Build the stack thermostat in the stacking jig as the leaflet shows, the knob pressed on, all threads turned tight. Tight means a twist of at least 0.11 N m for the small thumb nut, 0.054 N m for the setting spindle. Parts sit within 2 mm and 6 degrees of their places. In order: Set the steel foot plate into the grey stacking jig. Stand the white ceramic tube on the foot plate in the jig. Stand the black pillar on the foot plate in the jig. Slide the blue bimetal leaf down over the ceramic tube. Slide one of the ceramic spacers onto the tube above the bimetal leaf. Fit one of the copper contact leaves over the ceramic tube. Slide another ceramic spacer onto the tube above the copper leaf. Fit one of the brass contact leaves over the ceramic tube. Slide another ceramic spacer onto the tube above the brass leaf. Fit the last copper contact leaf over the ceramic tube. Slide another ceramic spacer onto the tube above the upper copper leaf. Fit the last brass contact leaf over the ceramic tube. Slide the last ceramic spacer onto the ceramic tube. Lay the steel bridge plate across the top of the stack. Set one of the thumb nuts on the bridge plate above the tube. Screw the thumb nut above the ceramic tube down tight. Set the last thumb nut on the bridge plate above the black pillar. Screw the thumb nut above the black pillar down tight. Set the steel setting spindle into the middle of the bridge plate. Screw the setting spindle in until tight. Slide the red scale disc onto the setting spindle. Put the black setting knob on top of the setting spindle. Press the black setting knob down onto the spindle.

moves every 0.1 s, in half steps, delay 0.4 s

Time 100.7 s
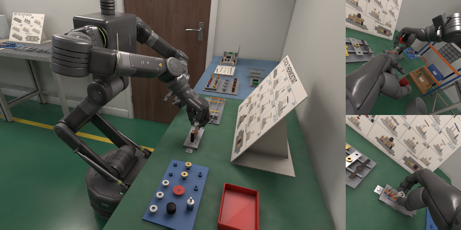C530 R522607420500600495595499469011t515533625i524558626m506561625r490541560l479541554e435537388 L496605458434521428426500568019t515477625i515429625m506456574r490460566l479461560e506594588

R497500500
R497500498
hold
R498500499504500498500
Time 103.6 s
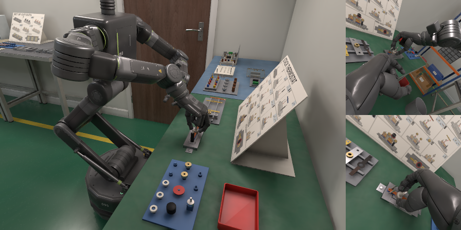C530 R521611420501600499595499469023t514528625i523565626m506566626r490541560l479541554e433539388 L496605458434521428426500568019t515477625i515429625m506456574r490460566l479461560e506594588

Rr500500502
R498496503l500500501
Rr500501501l500500501
Rl501499502
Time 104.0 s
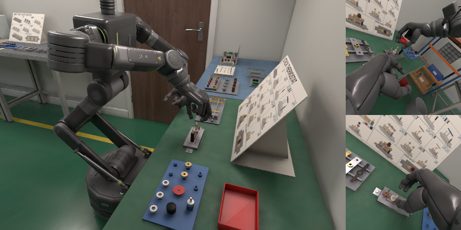C530 R521600420500600500595500469026t514526625i524568626m506567625r490540564l478540557e431534388 L496605459434521428426500568019t515477625i515429625m506456574r490460566l479461560e507593588

Rt501499500i500502500m500500499
Rt501491501i499511502m500492494
Rt500478501i497524501m499481478
Rt500468499i495531498m500480463
Rt500472497i494525496m501489462
Ri494513497m501496474
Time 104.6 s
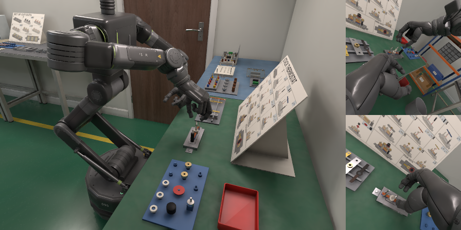C530 R521600420500600500595500469030t515524625i524572627m506565623r490541566l479539560e431534387 L496605458434521428426500568019t515477625i515429625m506456574r490460566l479461560e507593588

Rm500499489
Rm500499496
Ri500501500
Rm500500499
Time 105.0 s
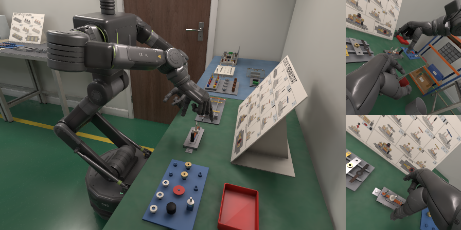C530 R521600420500600500595500469067t515492624i518604625m506545582r490541566l479539560e431534387 L496605458434521428426500568019t515477625i515429625m506456574r490460566l479461560e507593588

R499496504500498500500t500503501i500491502
R503496510500494500500t500509501i500488501
R509496519499490502500t500511501i500488500
R515496531499482502500t500511500i500493498
R520496541498474503500t500509496i499492490
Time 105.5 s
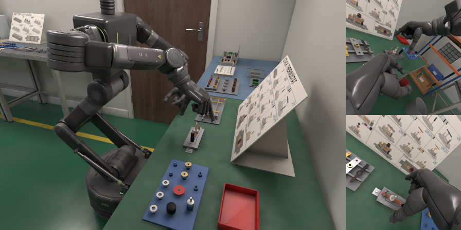C530 R521600420500600500595500469069t515489623i515602625m506544575r490541566l479539560e431534387 L496605458434521428426500568019t515477625i515429625m506456574r490460566l479461560e507593588

R524496549498464503500t500510490i500488483e532488511
R524496552498458503500t501512483i501490485e537484514
R524496552499454504500t501510486i502491492
R525494550499454504500t501511492i502490498
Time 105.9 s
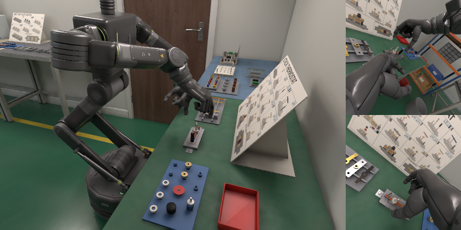C530 R523599424499600500597501477050t515502624i515589624m506544575r490541566l479539560e434534388 L496605459434521428426500568019t515477625i515429625m506456574r490460566l479461560e507593588

R524496549498454506500t501510498i502489500
R523496546498454503500t501512499i500495500
R522494545498454503500i500495500
R522494545498454503500
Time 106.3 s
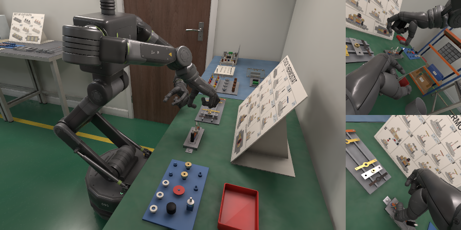C530 R529599434496600498600504509025t516518607i517572608m506544575r490541566l479539560e442531392 L496605459434521428426500568019t515477625i515429625m506456574r490460566l479461560e506594588

R520496544498454506500t499496500i500499500
R520496544498452506500t500497499i501496498m500500498r500500498l500500498
R520496544499452504500t501500500i500499500m501500500r499500500l499500500
R520496544498454503500t501503500m500500501l500500501
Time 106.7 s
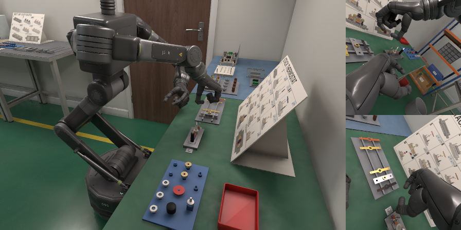C530 R533599443494600495592507538009t517530606i518564608m506544574r490541566l479539560e449531395 L496605459434521428426500568019t515477625i515429625m506456574r490460566l479461560e506594588

R520498544498454503500t500501501m500500501r500500501l500500501e545510533
R520496544498454503500t500502499i501497499m500500499r500500499l501500499
R522494545498452503500t500502500i500499500m499500500r500500501l501500500
R522498545496454505500t500501500i500501500m500500501r500500501
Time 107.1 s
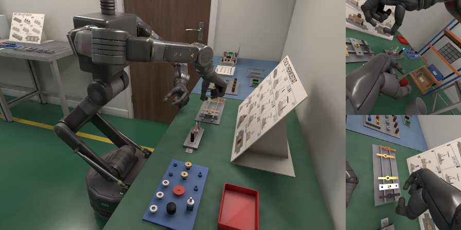C530 R538598451493599492576511564010t518528606i518563608m507544574r490540565l478539559e458535400 L496605459434521428426500568019t515477625i515429625m506456574r490460566l479461560e506594588

R520502541499458504500t500501500m500500501
R515506533499460504500i500501500
R510518524498462503500
R504530515498464503500
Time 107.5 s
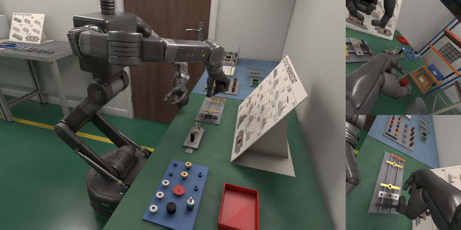C530 R542598459493599488552514584008t518530606i518562608m506543574r490540566l479539560e467537407 L496605459434521428426500568019t515477625i515429625m506456574r490460566l479461560e506594588

R500540507498468503500
R499540502499472502500
R499532502499478502500
R499520502499486502500e509508514
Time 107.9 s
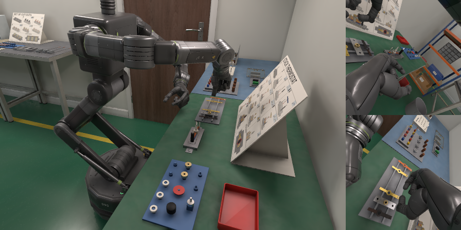C530 R545601464494599485529516594007t518531606i518563608m506544575r490540566l479539560e474542415 L496605459434521428426500568019t515477625i515429625m506456574r490460566l479461560e506594588

hold
hold
hold
R498498499
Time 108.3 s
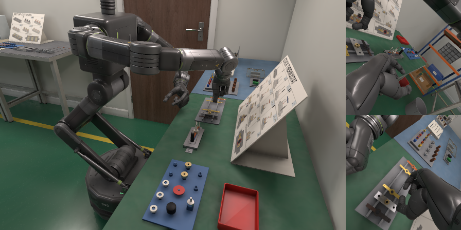C530 R545608464494599484514517598007t518531606i518563608m506544575r490540566l479539560e477546418 L496605459434521428426500568019t515477625i515429625m506456574r490460566l479461560e506594588

hold
R498506499
R499516502
R499530502
R499538502
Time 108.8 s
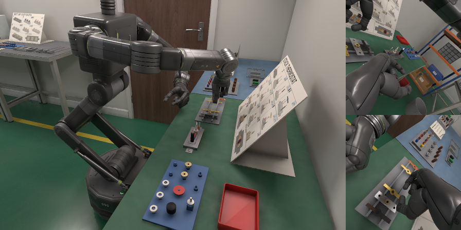C530 R545608464494598484513517598007t518531606i518563608m506544575r490540566l479539560e477546419 L496605459434521428426500568019t515477625i515429625m506456574r490460566l479461560e506594588

R499538502
R499534502
R497524500
R497516500t500501501i500499500
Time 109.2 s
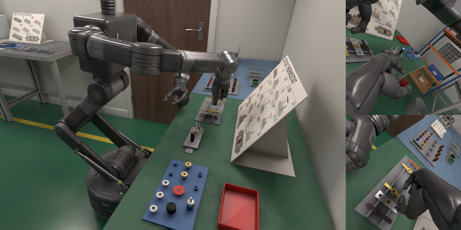C530 R545612464494598484513517598007t518531606i518563608m506544575r490540566l479539560e478549419 L496605459434521428426500568019t515477625i515429625m506456574r490460566l479461560e506594588

R497508500t500504500i500495500
R500504500t500504500
Rt500503500i501495500
Rt500502500i501495500
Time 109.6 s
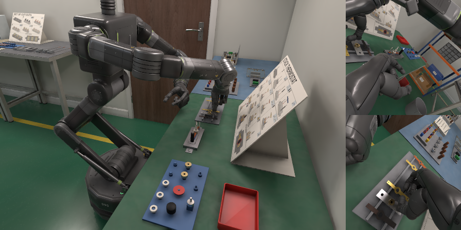C530 R545619464494598484513517598007t518531606i518563608m506544575r490540566l479539560e478552420 L496605459434521428426500568019t515477625i515429625m506456574r490460566l479461560e506594588

Ri501495500
Rt500502500i500495500
Rt500500499i500499499m500500499r500500499
Rt500501498i500499498m500500497r500500497l500500498
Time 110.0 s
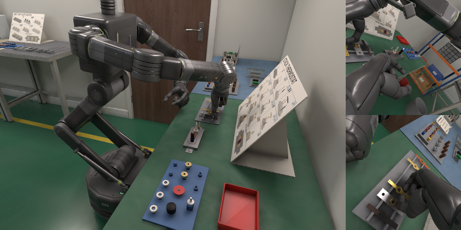C530 R545620464494598484513517598001t518535606i519558608m506543574r490540566l479539560e478553420 L496605459434521428426500568019t515477625i515429625m506456574r490460566l479461560e506594588

Rt500503498i500497498
Rm500500497r500500497l500500497
R497494500i500498500m500500497r500500497
R497488500m500500497r500501498l500501498
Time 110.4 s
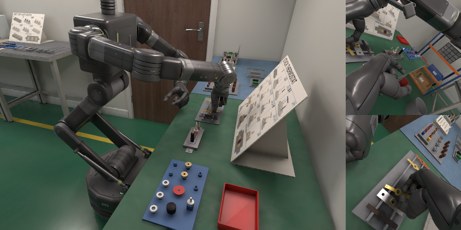C530 R545620464494598484513517598000t517535607i519555608m506543574r490540566l479539560e478553420 L496605459434521428426500568019t515477625i515429625m506456574r490460566l479461560e506594588

R497478500r500501498
R499470502t501503499e501480498
R499466502
R499468502
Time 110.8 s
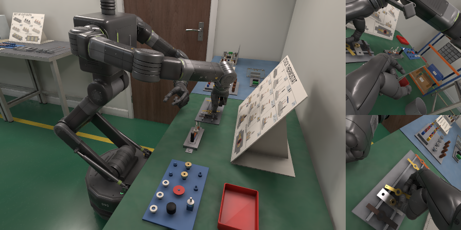C530 R545620464494598483513517598000t517535606i519554608m506544570r490540562l479539556e478552420 L496605459434521428426500568019t515477625i515429625m506456574r490460566l479461560e506594588

R497476500
hold
hold
R499496502
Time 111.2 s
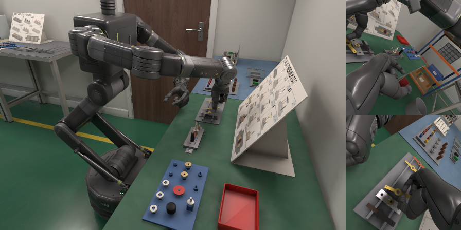C530 R545615464495598483513517598000t517535606i519555608m506544568r490541561l479540555e478549419 L496605459434521428426500568019t515477625i515429625m506456574r490460566l479461560e506594588

hold
R498496499501502498500
R494492491501508498500
R490486480501518498500
R481474464503532500500
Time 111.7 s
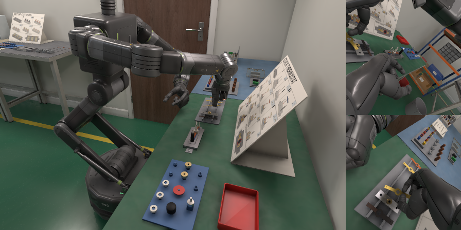C530 R545613464494598484513517598000t517535606i519555608m506544568r490541561l479540555e477548419 L496605459434521428426500568019t515477625i515429625m506456574r490460566l479461560e506594588

R476470455506544499500
R473468448507554500500e440472437
R473472448507558500500e439472441
R475474450507560500500e435470446
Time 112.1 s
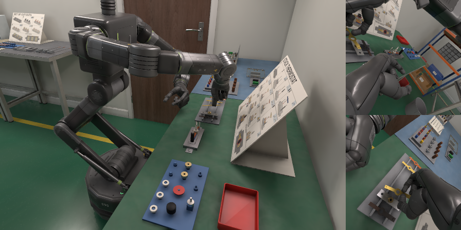C530 R543610460493599485524516596000t517535606i519555608m506544568r490541561l479540555e474547414 L496605459434521428426500568019t515477625i515429625m506456574r490460566l479461560e506594588

R473482451507562500500e437478450
R475484452507562497500e438478456
R475490452507562497500e439478461
R475490452508560499500
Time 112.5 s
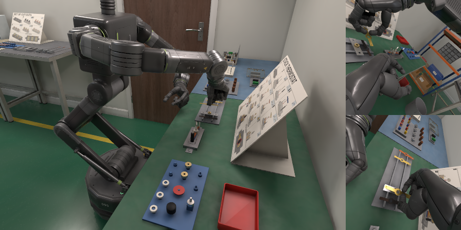C530 R538605451490599493557512581000t517535606i519555608m506544568r490541561l479540555e462542403 L496605459434521428426500568019t515477625i515429625m506456574r490460566l479461560e506594588

R473492451507560500500
R472494453507562500500
R472494453506562499500
R473494451507562500500
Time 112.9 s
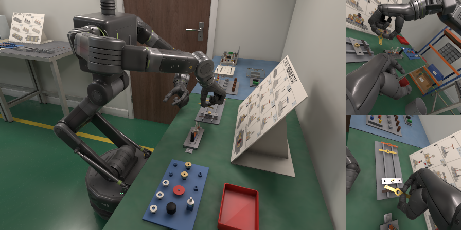C530 R534603443490599501582508557000t517535606i519555608m506544568r490541561l479540555e453538396 L496605459434521428426500568019t515477625i515429625m506456574r490460566l479461560e506594588

R473494448507562500500e451490482
R471492445507562500500e448492483
R468494445506560499500e450498484
R469496448506556499500e453504486
